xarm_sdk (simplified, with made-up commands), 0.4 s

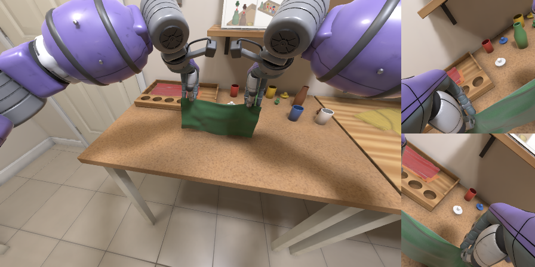R 605 -81 145, 0 0 -100, 100 -4 0, 0, tips 15 44 123, 21 55 126, 4 54 124, -12 51 122. L 613 95 145, 0 0 -100, -100 3 0, 0, tips 15 -44 122, 21 -57 124, 4 -56 124, -12 -53 122. Base. Head 8 42. Camera 213 11 361, 74 10 -67, 14 -99 0
right.set_servo_cartesian([605.4, -80.9, 144.8, -179.8, 0.0, 87.9])
right.set_gripper_position(0)
right.move_thumb(15.0, 44.2, 122.8)
right.move_index(20.6, 55.5, 125.6)
right.move_middle(4.2, 54.4, 123.9)
right.move_ring(-12.5, 50.6, 121.6)
left.set_servo_cartesian([613.0, 95.4, 144.9, -179.9, 0.0, -91.8])
left.set_gripper_position(0)
left.move_thumb(15.3, -44.3, 121.6)
left.move_index(21.2, -56.9, 124.3)
left.move_middle(4.1, -55.7, 123.6)
left.move_ring(-12.4, -53.2, 121.6)
base.move(0.0, 0.0, 0.0)
head.move(8.0, 42.0)

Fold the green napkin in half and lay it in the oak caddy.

right.set_servo_cartesian([605.8, -80.3, 144.6, -179.8, 0.0, 87.9])
right.move_thumb(16.3, 53.6, 119.1)
right.move_index(20.1, 46.0, 122.1)
right.move_middle(4.3, 52.8, 123.0)
right.move_ring(-12.5, 50.5, 121.6)
left.set_servo_cartesian([613.0, 96.1, 144.8, -179.9, -0.1, -91.8])
left.set_gripper_position(2)
left.move_thumb(16.2, -49.6, 119.7)
left.move_index(20.8, -51.2, 122.2)
left.move_middle(4.1, -55.3, 123.5)
left.move_ring(-12.4, -53.1, 121.6)
base.move(11.9, 26.6, 0.0)
